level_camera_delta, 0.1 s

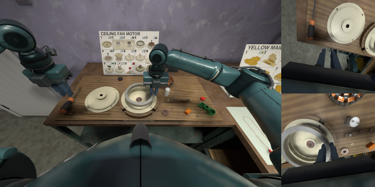R 69 370 338, 1 100 0, 100 -1 -1, 14. L -303 285 258, 0 100 1, 100 0 0, 18. Base. Head 0 48. Camera 460, 0 74 67, 100 0 0

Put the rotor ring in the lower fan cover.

R499504500500500502486 L500500500 B500500500 E500499
